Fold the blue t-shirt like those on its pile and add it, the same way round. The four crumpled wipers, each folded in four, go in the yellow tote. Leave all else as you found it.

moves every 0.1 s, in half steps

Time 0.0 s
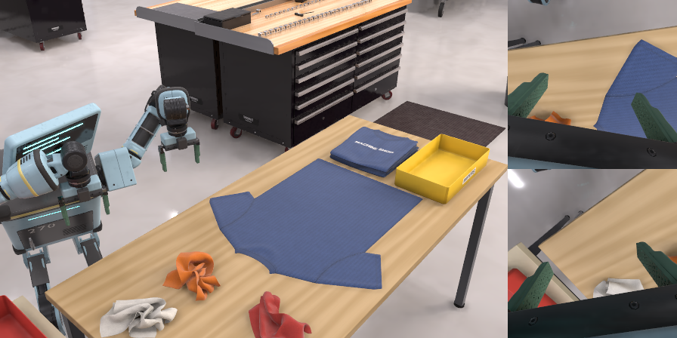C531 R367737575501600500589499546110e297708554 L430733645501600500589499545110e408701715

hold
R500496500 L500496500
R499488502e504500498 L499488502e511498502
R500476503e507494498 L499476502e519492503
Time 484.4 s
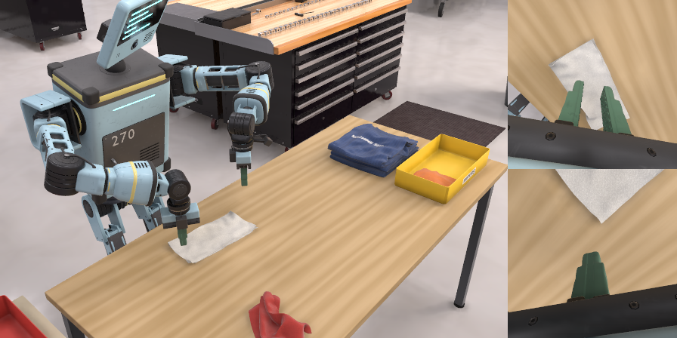C531 R438757569501600500597499524000e368681548 L486737624500600500505500400024e500673698

R435424474502510501500
R432428475502508501500
R430430473500508503500e422458482
R430428473499508502500e423458488
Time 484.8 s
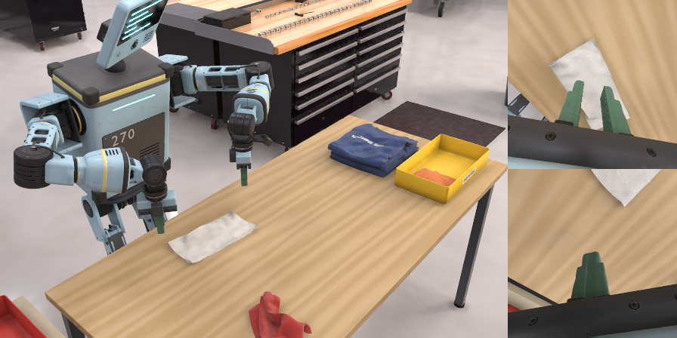C531 R423741564501600500598499518000e351672543 L486737624500600500505500400024e500673698

R433430476500506500500
R443444479502506501500
R459462486
R480480493
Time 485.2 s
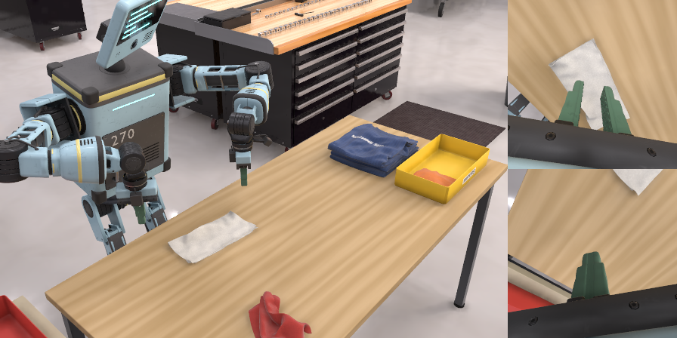C531 R412731560501600500599499514000e337667542 L486737624500600500505500400024e500673698

hold
hold
hold
L489510498500508500540
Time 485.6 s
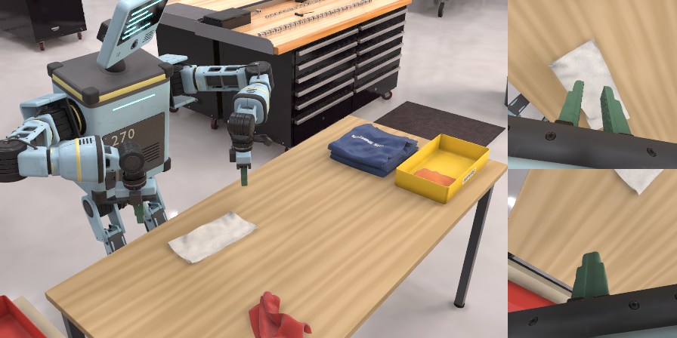C531 R412730560500600500599500514000e337667542 L486738624500600500505500400024e500673698

L476520494500516500540
L463532491500524500540
L454540489500532500540
L450544488500536500538
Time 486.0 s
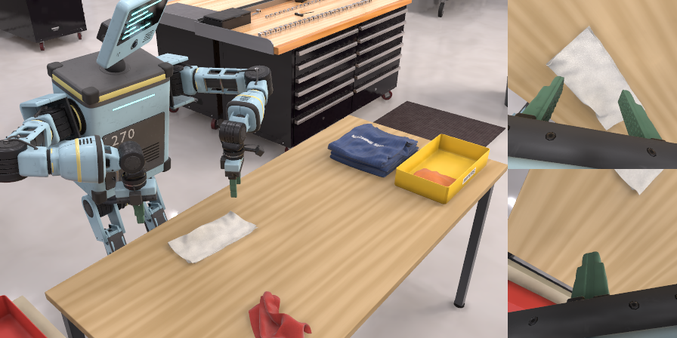C531 R412730560500600500599500514000e337667542 L478745622500600500485500401079e499676694

L452544487500536500500
L457542489500536500500
L460544491500536500500
L465542491500534500500
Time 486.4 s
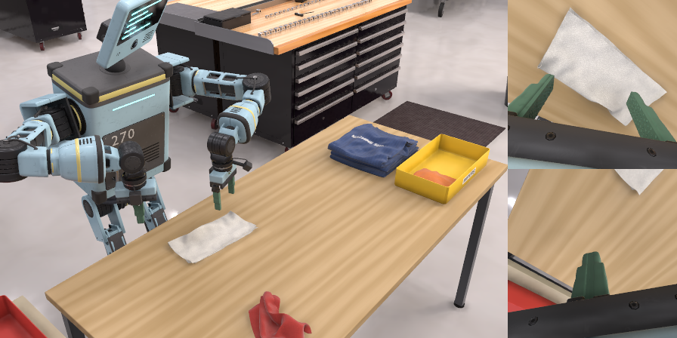C531 R412730560500600500599500514000e337667542 L469754620500600500459500409096e497681688

L468542491500534500500
L470544489500530500500
L470550489500526500500
L472554489500522500500e488524474
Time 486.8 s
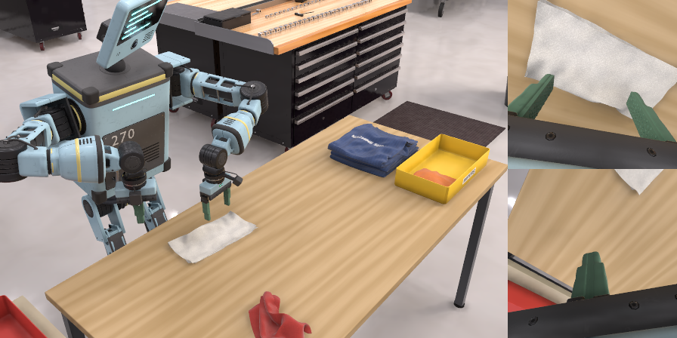C531 R412730560500600500599500514000e337667542 L462764618500600501440501420096e495686683

L472558489500520500500
L475560489498518499500
L478558491500518500500
L486548495499516502500
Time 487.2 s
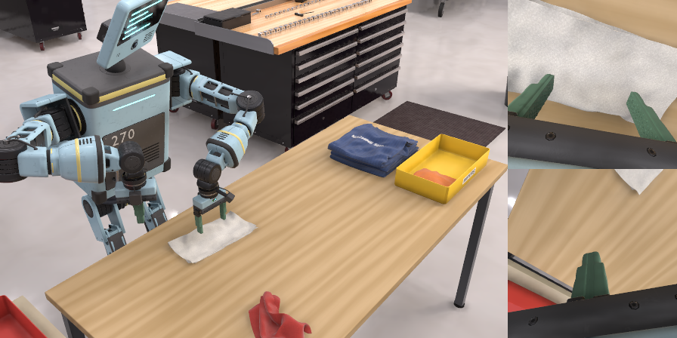C531 R412730560500600500599500514000e337667542 L457777616500600501430501429096e492693677

L493536496499512502500
L497520497500506500500
hold
hold
hold
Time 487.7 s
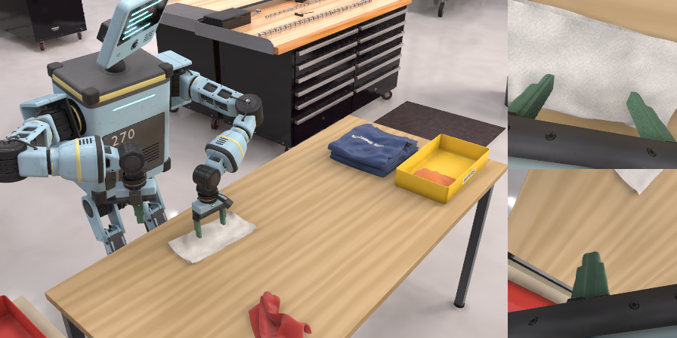C531 R412730560500600500599500514000e337667542 L457781615500600501427500432096e490696676

hold
L500504500
L500508500
L499512502
L500514500
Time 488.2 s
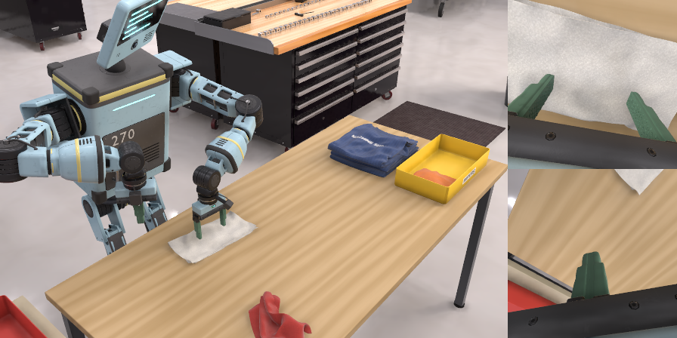C531 R412730560500600500599500514000e337667542 L457782615500600501427501432096e490697676

L498518499
L498518499497500500500
L500518500
L500516500
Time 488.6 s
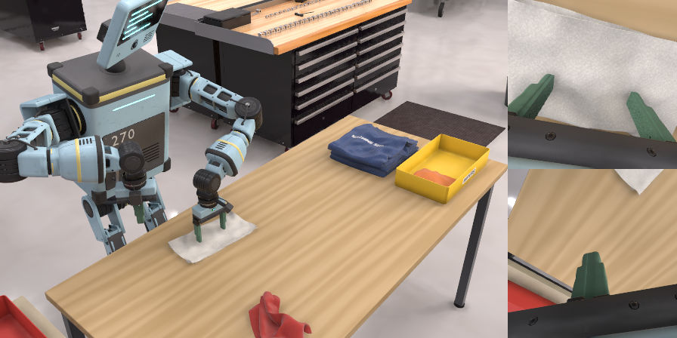C531 R412730560500600500599500514000e337667542 L456786615500600499427500432096e490699676

L500514500
L500510500
hold
hold
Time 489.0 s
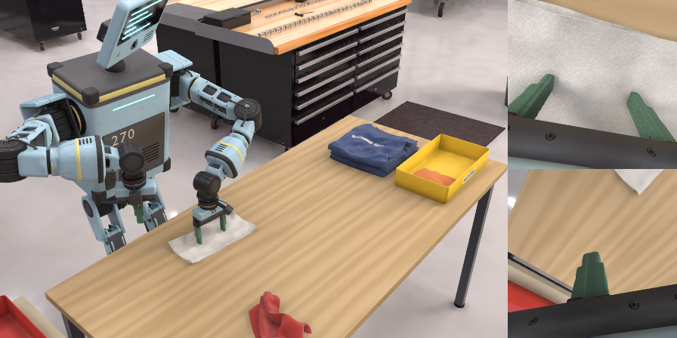C531 R412730560500600500599500514000e337667542 L456787615500600500427500431096e489700676

hold
L500504500500502500497
hold
hold
L500504500500500500497
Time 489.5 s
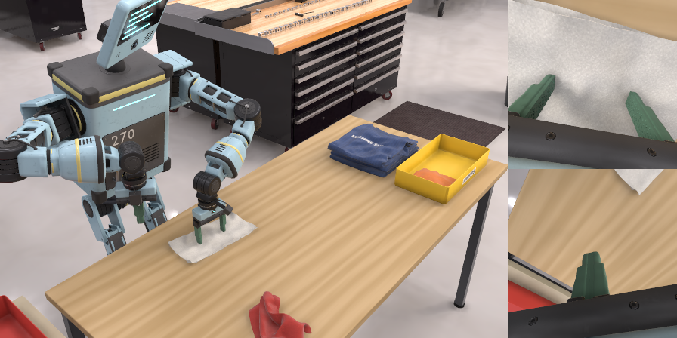C531 R412730560500600500599500514000e337667542 L456788615500600500427500432093e489700676

hold
L500504500500500500497
hold
L502504501500500500497
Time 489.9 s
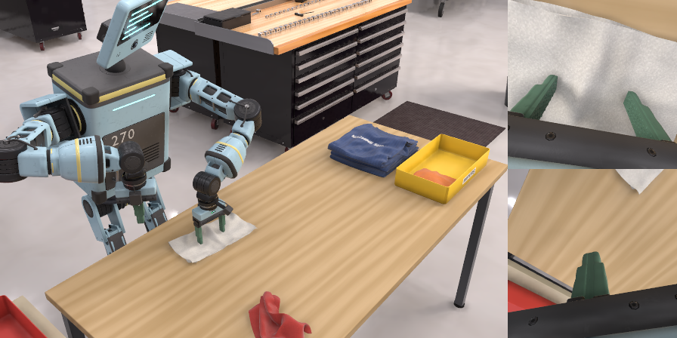C531 R412730560500600500599500514000e337667542 L456787615500600500427500432088e489700676

hold
L499504502500500500497
hold
L499504502500500500497
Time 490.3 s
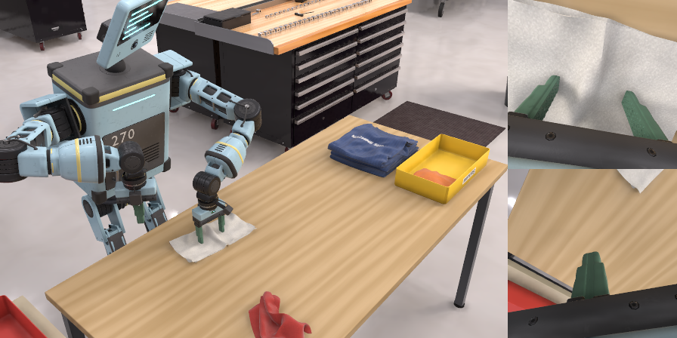C531 R412730560500600500599500514000e337667542 L456787615501600500427500432083e489700676

hold
L502504501500500500497
hold
L502504501500500500497
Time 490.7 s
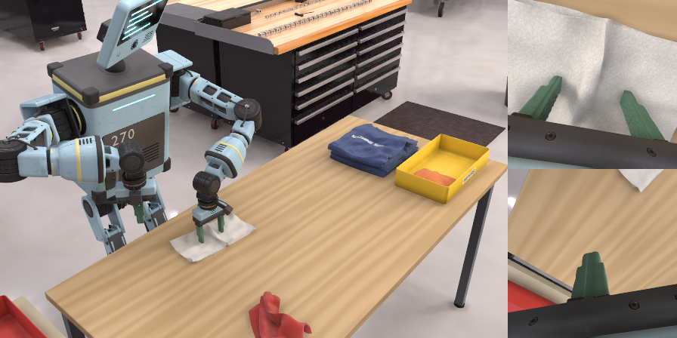C531 R412730560500600500599500514000e337667542 L456787615501600499427500432077e489700676

hold
L500504500502500501497
hold
L499504502500500500497
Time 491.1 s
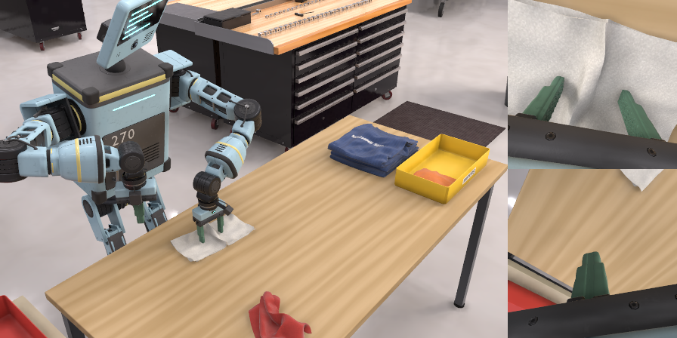C531 R412730560500600500599500514000e337667542 L456788615500600500427500432072e489700676

hold
L502504501500500500497
hold
L500504500500500500497
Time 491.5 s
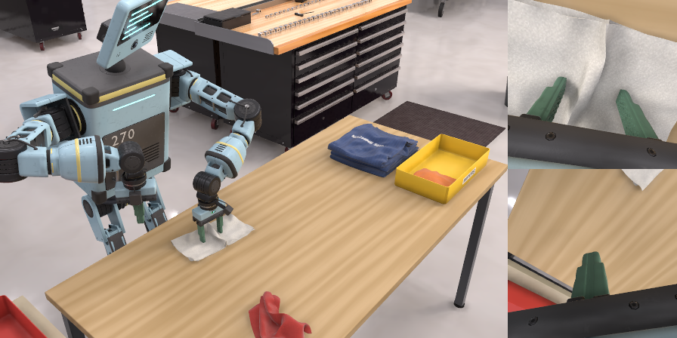C531 R412730560500600500599500514000e337667542 L456787615500600500427500432067e489700676

hold
L499504502500500500497
hold
L500504503500500500497
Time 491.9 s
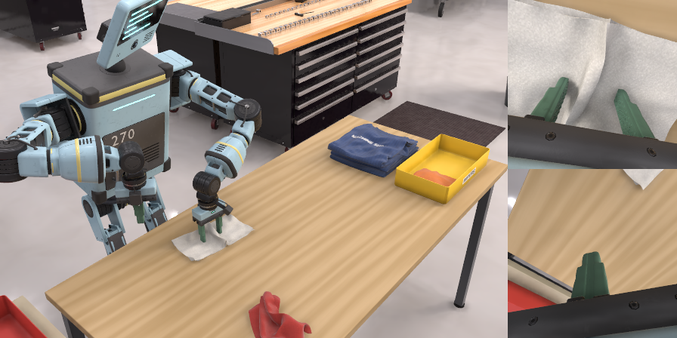C531 R412730560500600500599500514000e337667542 L456787615501600500427500432061e489700676

hold
L502504501500500500497
hold
L500504500502500501497
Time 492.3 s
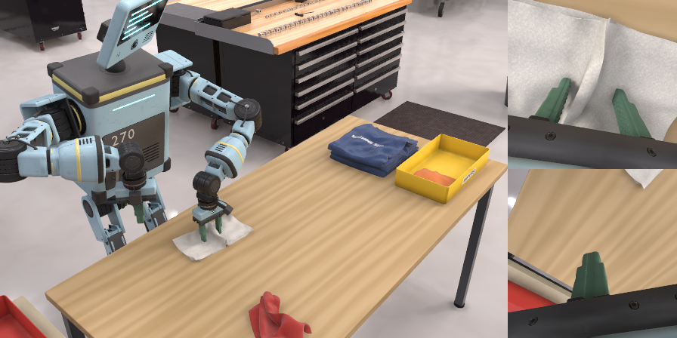C531 R412730560500600500599500514000e337667542 L456787615501600499427500432056e489700676

hold
L500504500500500500497
hold
L500504503500500500497
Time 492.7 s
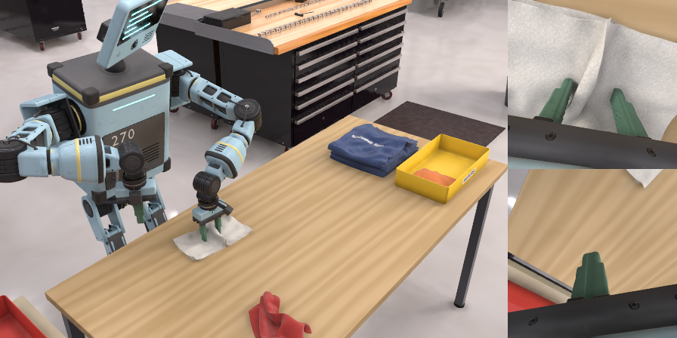C531 R412730560500600500599500514000e337667542 L456787615500600500427500432050e489700676

hold
L500504500500500500497
hold
L499504502500500500497
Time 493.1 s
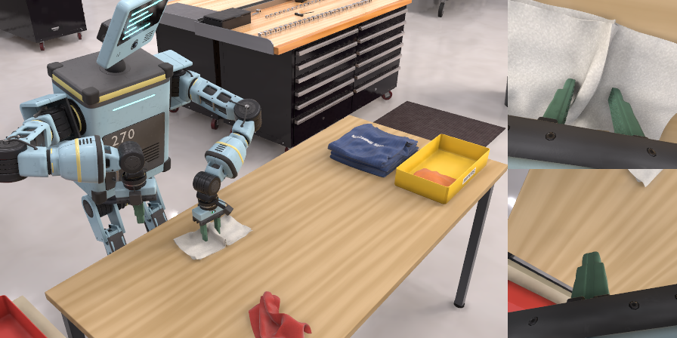C531 R412730560500600500599500514000e337667542 L456787615500600500427500432045e489700676

hold
L502504501500500500497
hold
L500504500500500500497
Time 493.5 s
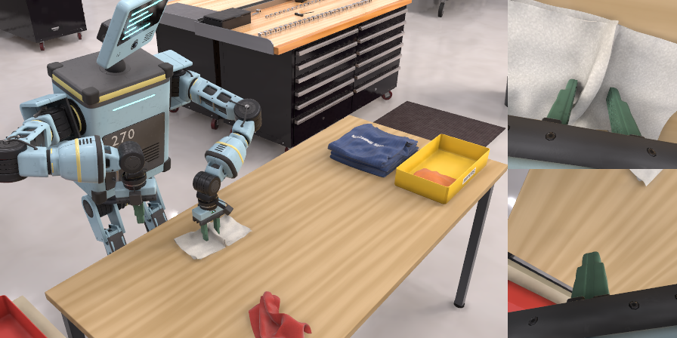C531 R412730560500600500599500514000e337667542 L456787615500600499427500432040e489700676

hold
L499504502500500500497
hold
L500504503502500501497
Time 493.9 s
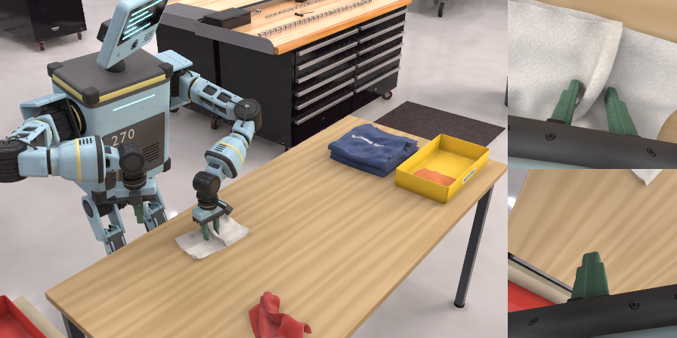C531 R412730560500600500599500514000e337667542 L456787615501600499427500432034e489700676

hold
L500504500500500500497
hold
L500504500500500500497
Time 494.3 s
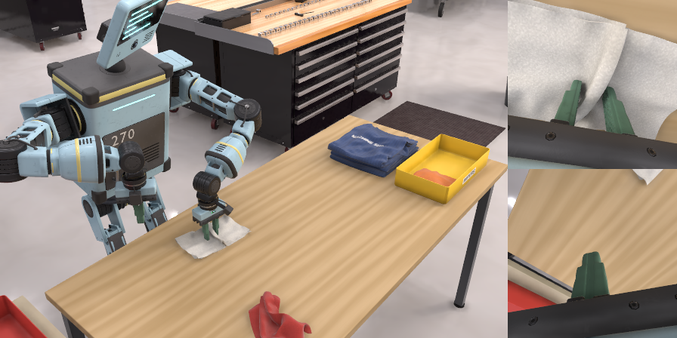C531 R412730560500600500599500514000e337667542 L456787615500600500427500432029e489700676

hold
L499504502500500500497
hold
L502504501500500500497
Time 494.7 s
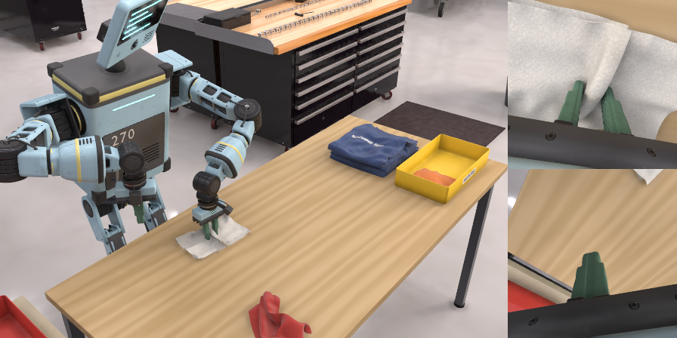C531 R412730560500600500599500514000e337667542 L456787615500600499427500432025e489700676

hold
L502504501500500500497
L500504500500500500490
L499504502500500500490
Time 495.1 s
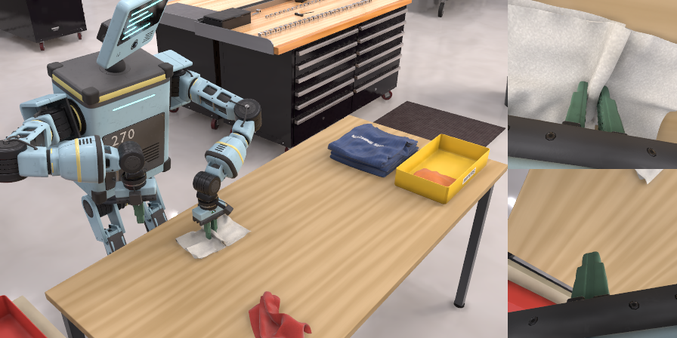C531 R412730560500600500599500514000e337667542 L456787615500600499427500432013e489700676

L499504502500500500493
L500504503502500501494
L500504500
L500504500500500500500
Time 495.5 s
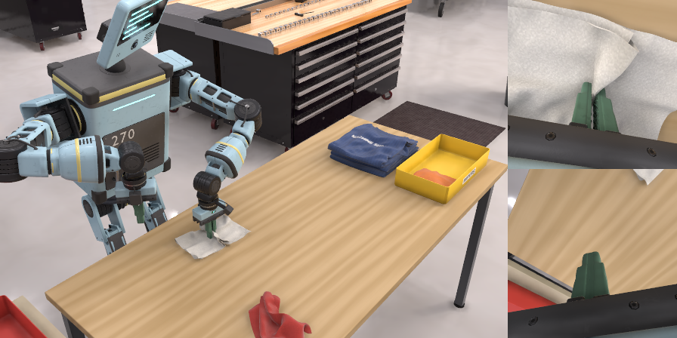C531 R412730560500600500599500514000e337667542 L456787615500600500427500432005e489700676

hold
hold
L500500500
L500496500
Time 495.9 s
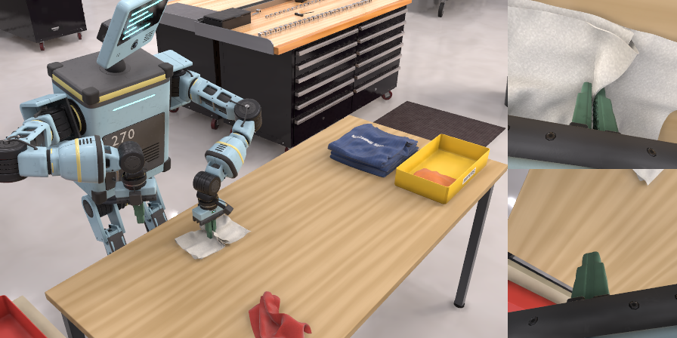C531 R412730560500600500599500514000e337667542 L456787615500600500427500432004e489700676

L500490500
L500482500
L499480502e503482500
L499482502502500501500
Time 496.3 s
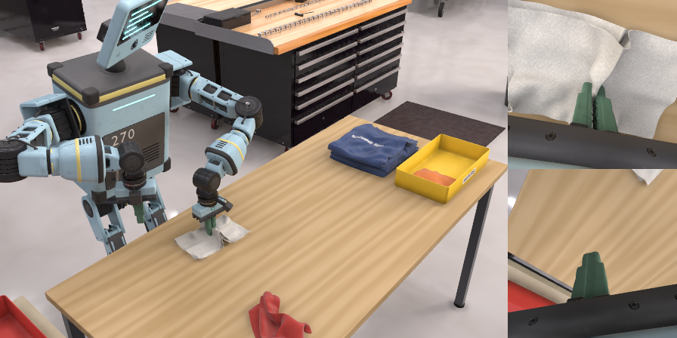C531 R412730560500600500599500514000e337667542 L456784615500600500427500432004e490698676

L500486500
L500490500
L500494500
hold
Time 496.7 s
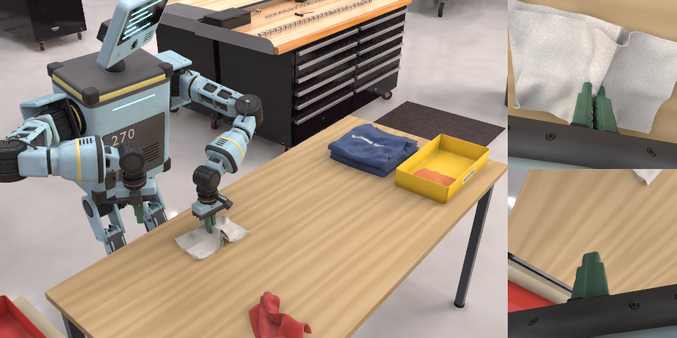C531 R412730560500600500599500514000e337667542 L456782615500600500427500432004e490696676

L500500500
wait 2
L500492500
L500480500
L500468500
L502460501
